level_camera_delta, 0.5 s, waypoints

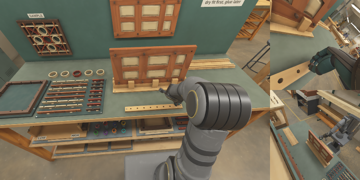R 253 606 433, 0 100 0, 83 0 56, 6, tips 13 29 104, 20 48 105, 6 48 105. Base. Head -5 48. Camera 1493, 0 74 67, 100 0 0

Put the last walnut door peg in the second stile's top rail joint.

R515426534532534534494t501508498i499497499m500496498 B500500500 E499500
